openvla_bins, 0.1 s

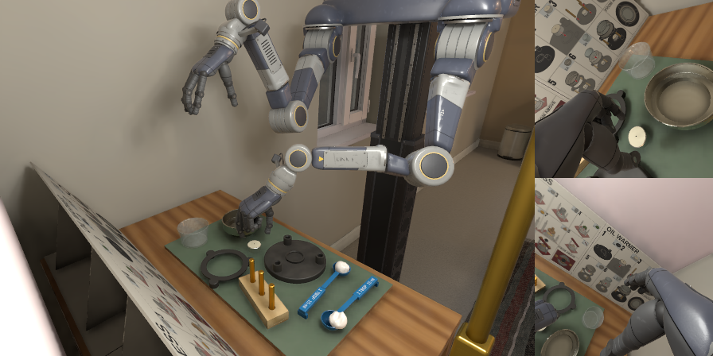R -127 -176 762, 3 91 40, -73 29 -62, 96, tips 15 -12 123, 21 106 124, 4 106 125, -13 107 122, -28 104 102. L -34 145 846, 1 91 41, 97 -11 22, 35, tips 15 -12 124, 15 -81 125, 6 -44 74, -10 -40 66, -22 -39 60. Base. Camera 1364, -2 -91 -41

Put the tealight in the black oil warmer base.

128 128 128 128 128 128 255 128 128 128 128 128 128 128 128 128 128 128 128 128 128 128 128 128 128 128 128 128 93 128 128 128 128 128 128 128 128 128 128 128 128 128 128 128 128 128 128
